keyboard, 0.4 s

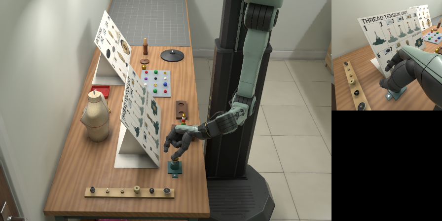R 36 1044 1094, -54 76 -36, -56 0 83, 16, tips 20 31 149, 20 82 150, 8 52 89, -13 48 80. Base. Camera 1163, 1 61 80, 100 -2 0

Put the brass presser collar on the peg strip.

> d30 f15 w31 e1 x1
